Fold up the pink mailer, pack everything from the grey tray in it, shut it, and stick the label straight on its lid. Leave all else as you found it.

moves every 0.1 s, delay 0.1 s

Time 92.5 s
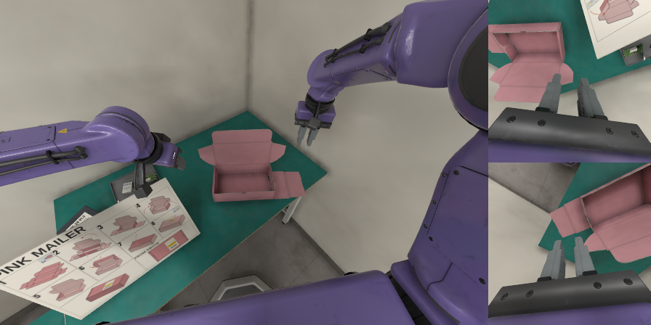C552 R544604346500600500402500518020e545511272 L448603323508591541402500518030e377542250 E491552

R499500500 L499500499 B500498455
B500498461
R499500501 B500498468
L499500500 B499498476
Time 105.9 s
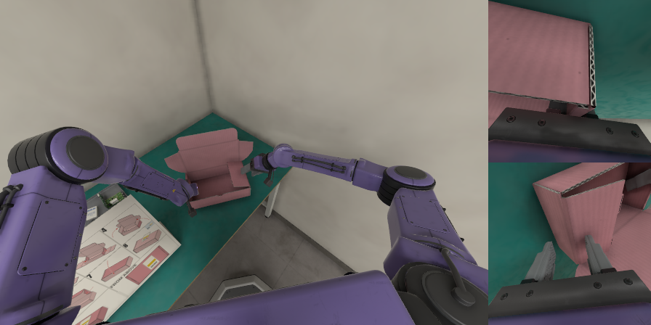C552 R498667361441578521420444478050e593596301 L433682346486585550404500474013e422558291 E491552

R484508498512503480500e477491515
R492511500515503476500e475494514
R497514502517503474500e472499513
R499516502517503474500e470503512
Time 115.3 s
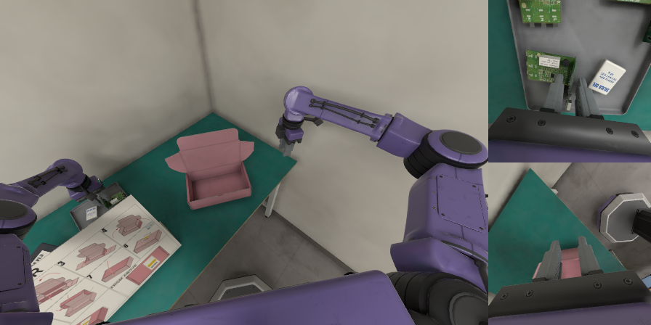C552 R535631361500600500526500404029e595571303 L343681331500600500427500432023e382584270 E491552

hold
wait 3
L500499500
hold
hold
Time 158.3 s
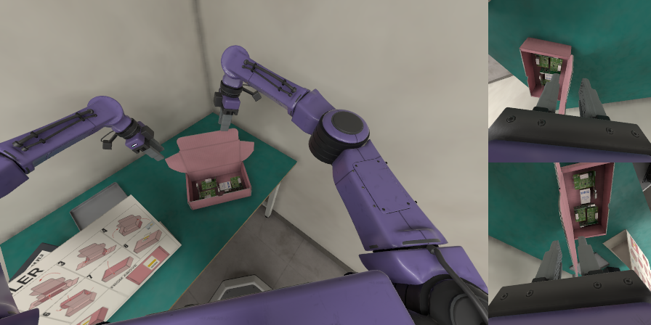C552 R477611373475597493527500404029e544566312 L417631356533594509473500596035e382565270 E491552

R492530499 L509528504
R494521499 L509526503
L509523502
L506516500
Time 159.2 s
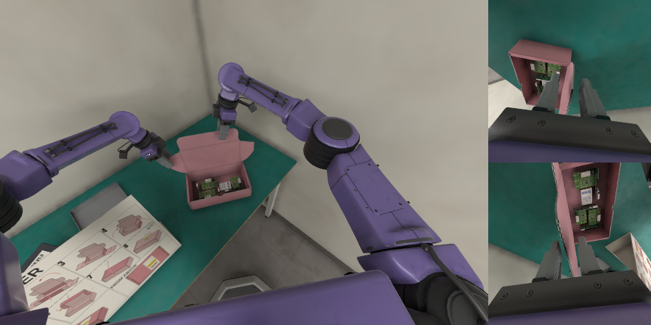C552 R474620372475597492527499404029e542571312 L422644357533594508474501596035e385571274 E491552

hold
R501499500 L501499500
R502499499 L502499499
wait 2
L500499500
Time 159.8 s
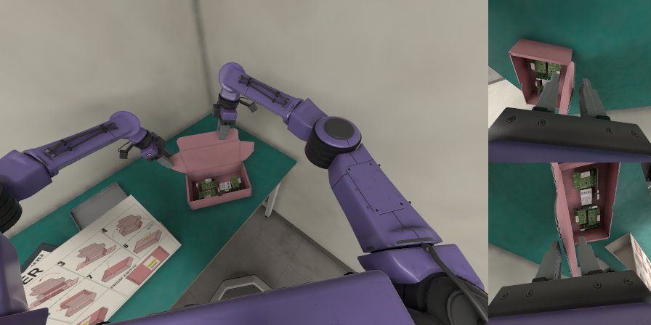C552 R474620372475597492527499404029e543570312 L422644357533594508473501596035e385570274 E491552

hold
hold
R500500500500500500471 L500500500500500500465
hold
hold
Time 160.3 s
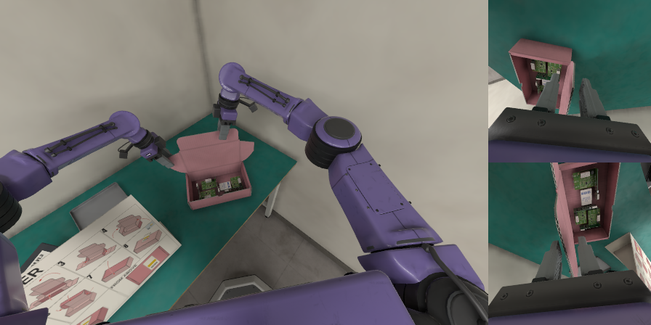C552 R474620372475597492527499404027e543570312 L422644357533594508474501596033e385570274 E491552

hold
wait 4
R501500498509500502500e528500504
R502500495517500504500
R503501491524500506500
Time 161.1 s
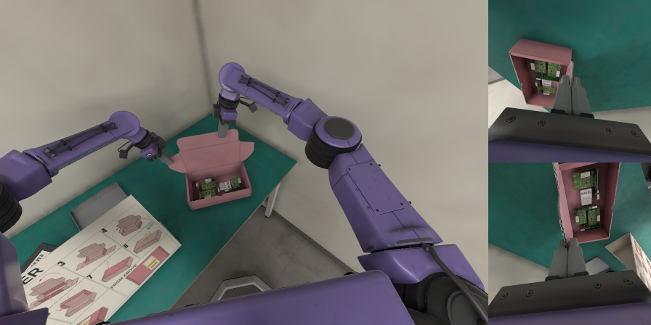C552 R474620372475597492527499404005e544570313 L422644357533594508473501596006e385570274 E491552

R504502489526500507500
R503503489526500508500
R503505491526500508500e545500494
R503506492526500508500e539503493
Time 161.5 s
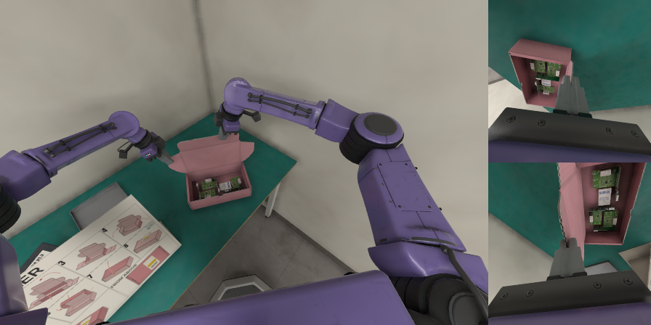C552 R475620369468592522525531408002e564568313 L422644357533594509474500596002e384570274 E491552

R503507492526500507500e534509493
R503508493526499507500 Le500504500
R502509493526499507500
R502509494526499507500
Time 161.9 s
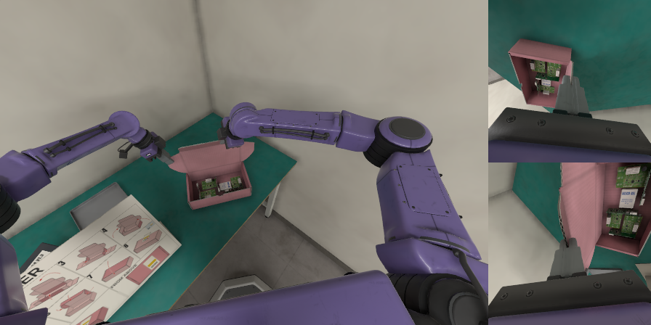C552 R476622366460578549521560423002e577570311 L422644357533594509474500596002e385570274 E491552

R502509494524500507500
R501505498510500503500
R500501502494500498500
R498497507480500494500
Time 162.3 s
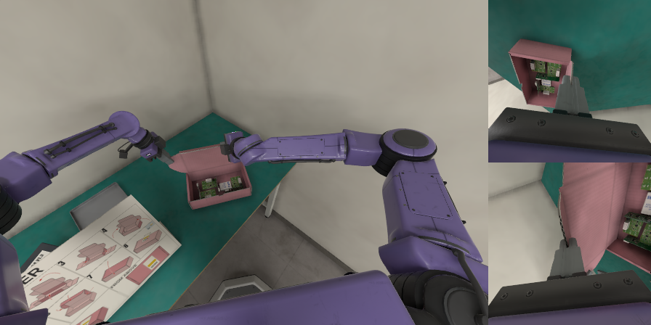C552 R477624363455558568516580442002e582576309 L422644357533594509474500596002e384571273 E491552

R498495508476500494500e482480505
R498496509475501494500e480486505
R498496509475501494500
R498497509475501493500
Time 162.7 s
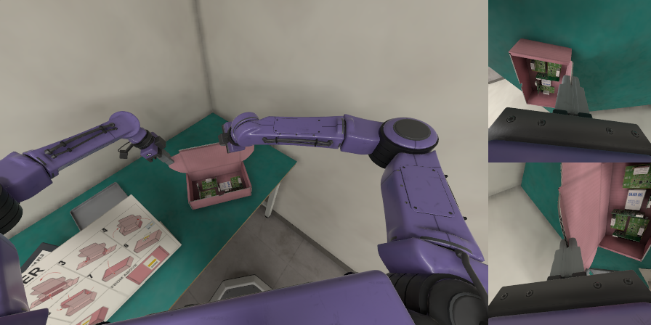C552 R476622365459577550522561424002e577569311 L422644358533594509473500596002e384571274 E491552

R497497509476500493500
R498499507482500495500
hold
hold
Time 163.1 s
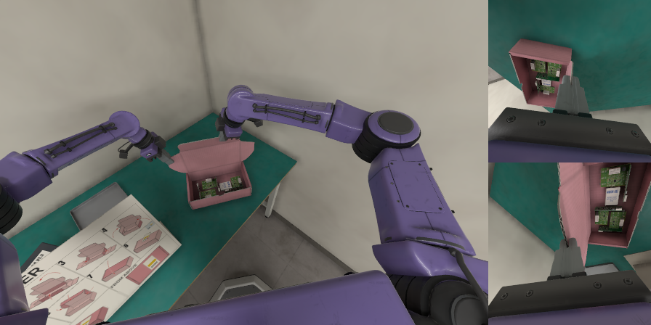C552 R475620368466590526525536410002e567566313 L422644357533594509473500596002e384571274 E491552

R500502500
hold
R500502500499500500533
hold
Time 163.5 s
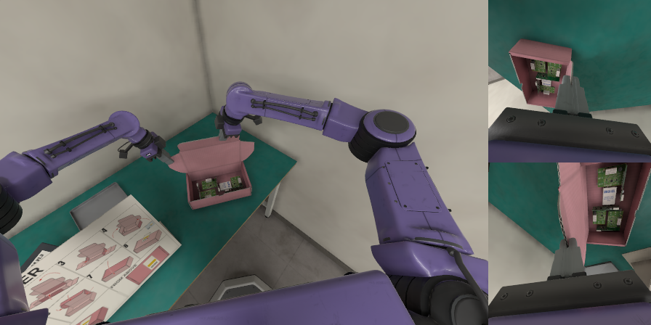C552 R475620368466591525525534409002e566566313 L422643357533594509473500596002e384571274 E491552

hold
hold
R501498500
R507486498
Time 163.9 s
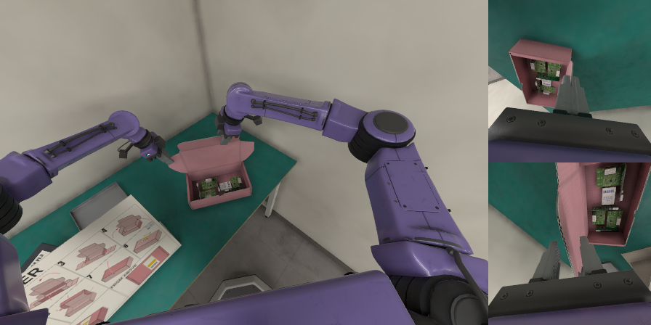C552 R475621368466591524525533409035e566567313 L422643357533594509473501596002e384571273 E491552

R516472496499500500500e515489496
R532471502494500500500e521492495
R546481512488500499500e519500496
R556495521483500499500e515507497
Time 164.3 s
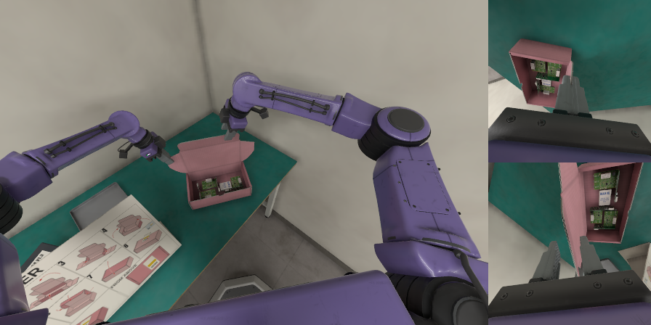C552 R482613368466592521525530408035e570564312 L422644357533594509473500596002e385571274 E491552

R557503525482499499500e506510500
R550518523483499500500
R539534520485499500500
R528550516488500500500
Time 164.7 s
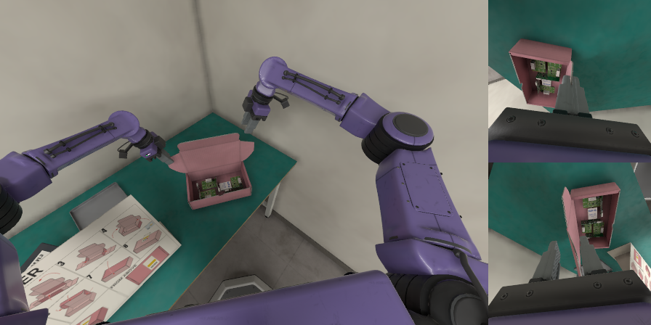C552 R500615375466594502526511404035e574567311 L422643357533594509473500596002e384571273 E491552

R520557514490500499500
R512544509494500499500
R505524505
hold
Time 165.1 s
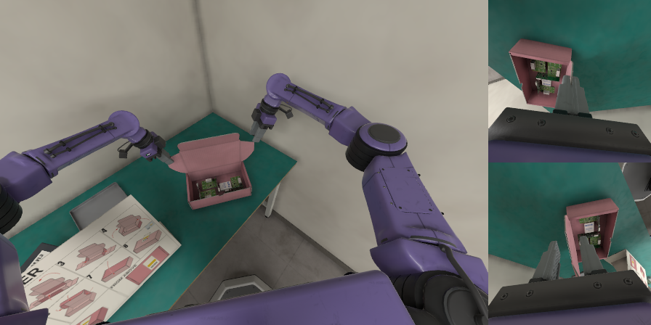C552 R507632380467594491527500404035e568575313 L422643357533594509473501596002e384571273 E491552

R500500500500500500500
hold
hold
R496512500501500500500
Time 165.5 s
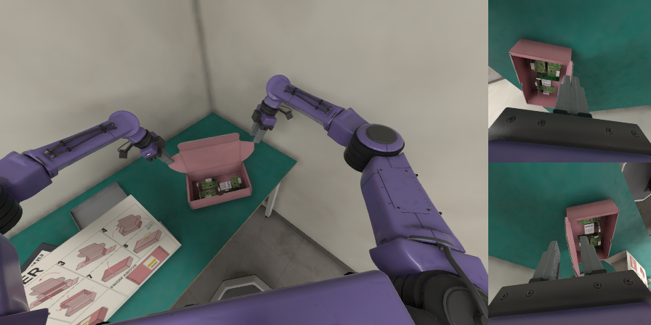C552 R507632380467594491527500404035e568576313 L422643357533594509473500596002e384571273 E491552

R493524500
R490534498501499500500e494518500
R489532498
R491522498
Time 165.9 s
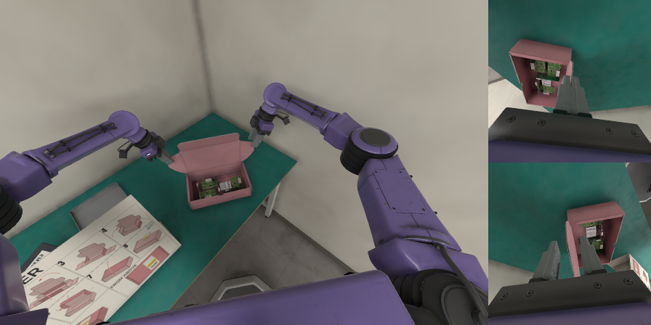C552 R505640380467594491527501404035e566578313 L422643357533594509473500596002e384571273 E491552

hold
hold
R500500500
hold
R500500500500500500465
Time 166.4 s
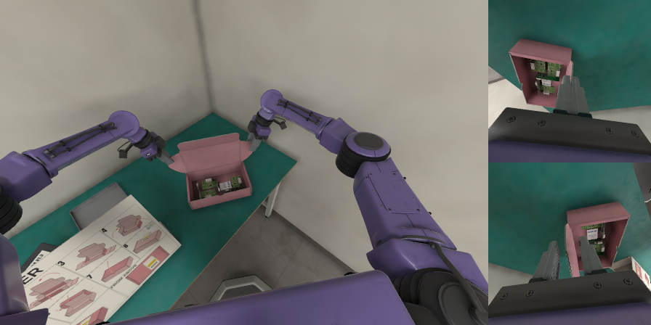C552 R503644379467594491527501404035e565582313 L422643357533594509473500596002e384571273 E491552

hold
hold
hold
hold
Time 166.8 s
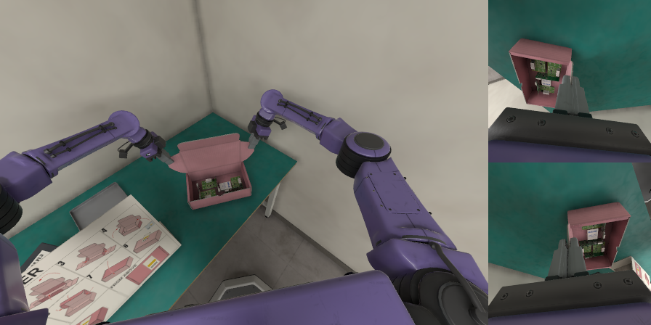C552 R503644379467594492527501404005e565582313 L422643357533594509473500596002e384571273 E491552

hold
R500500496500511500500 L503502495501489500500
R501501492500523500500 L506503490501478501500
R501501487500532499500 L508503487501468501500
R500501485500534499500e533489492 L509503487500466501500
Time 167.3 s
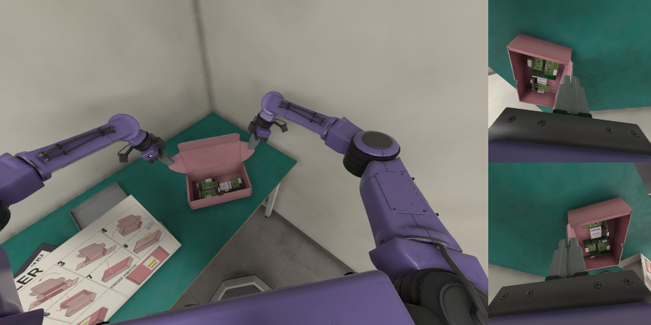C552 R504644378466594497512501401005e569580313 L423643356531594515459499591002e383569271 E491552

R498501486499534499500 L510503489498465501500
R495503488499534499500 L510503491498465501500e500481495
R494503488498534499500 L511502492497466501500
R493503488499534499500 L512503492498466501500
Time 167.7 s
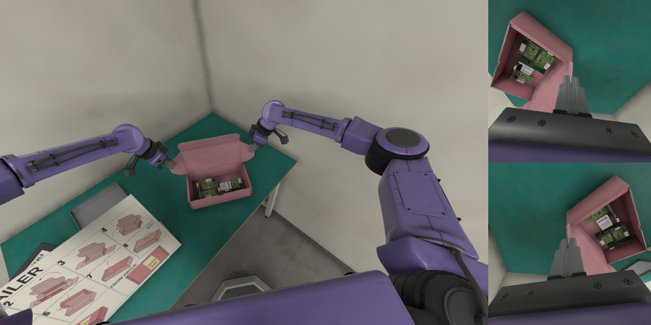C552 R503643374467594509477502403002e579576311 L425643352524594525430499571002e379563267 E491552

R493504486500534500500e504485498 L513503491500467501500
R493505485502534501500 L514504491502467501500e516475508
R492506484504533502500 L515505490504467501500e518476509
R492507484505532503500 L516506490505467500500e522478512
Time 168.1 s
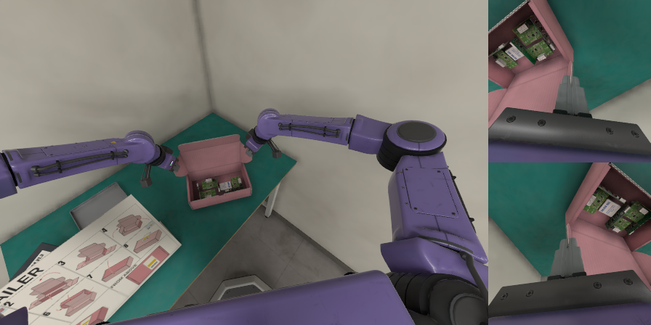C552 R501644369473593525436502423002e582570309 L430644349510593536406497533002e382555267 E491552

R491508485506532504500 L516507491507467500500e526480515
R491509486506532505500 L516508492507468499500e527485517
R490509488505532506500 L516508494508468498500e527490518
R491510488505531507500 L515509494508469497500e526496519
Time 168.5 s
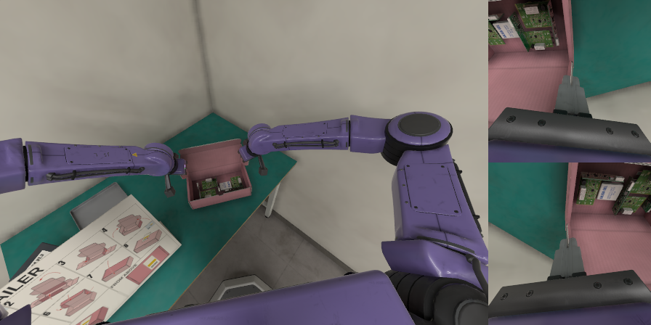C552 R498645364481588543412503454002e580565309 L435646346494589546400497494002e390548271 E491552

R493513488508526508500 L514512492512473497500
R497516486513520509500 L512516490516480499500
R501522484519512509500 L509521486522488502500
R504527484524505509500e504534502 L507526484526495505500e513532521
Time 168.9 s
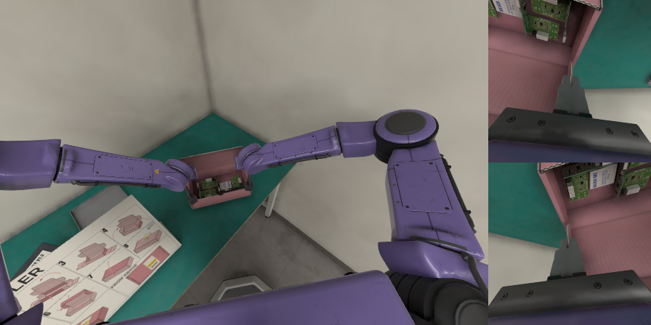C552 R496649359486579560402497481002e576565311 L439649343480579558406503465002e398547277 E491552

R505530484528502509500 L506529484529498507500e507553522
R505530486529500509500 L506529486529500507500e496573516
R503521491520501507500 L504521491520500505500e490560507
L502512495510500502500
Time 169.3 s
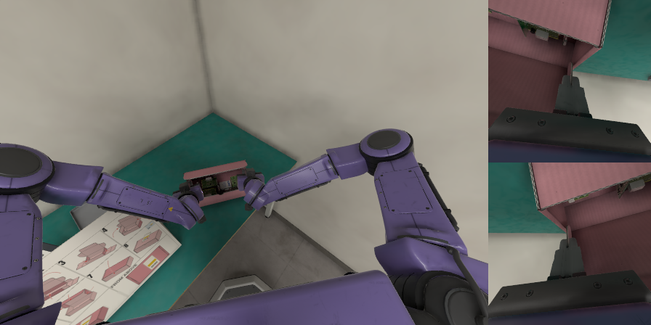C552 R497657354480553583402493481002e576578311 L441657338473553581407507464002e401562284 E491552

hold
R501502499
hold
hold
